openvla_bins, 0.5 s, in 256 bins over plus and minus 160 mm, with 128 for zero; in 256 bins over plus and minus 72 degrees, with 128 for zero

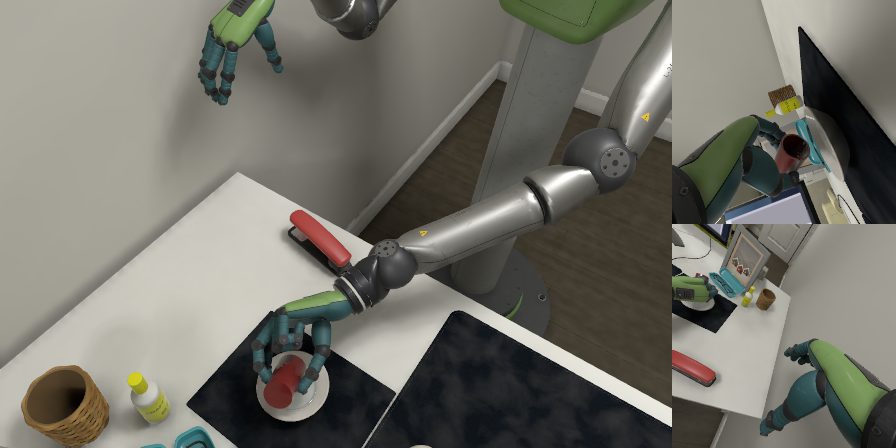R -138 -229 820, 0 65 76, -71 54 -46, 96, tips 15 -12 123, 21 106 124, 4 106 125, -13 107 122, -28 104 102. L -72 213 709, -27 89 -36, 96 24 -14, 35, tips 16 -19 124, 23 -70 125, 6 -70 125, -10 -43 56, -22 -42 51. Camera 765, 0 -65 -76

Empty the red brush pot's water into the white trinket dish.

128 128 128 128 128 128 255 128 128 128 128 128 128 128 128 128 128 128 128 128 128 128 135 143 121 171 95 132 55 128 128 128 128 128 128 128 128 128 128 128 128 128 128 128
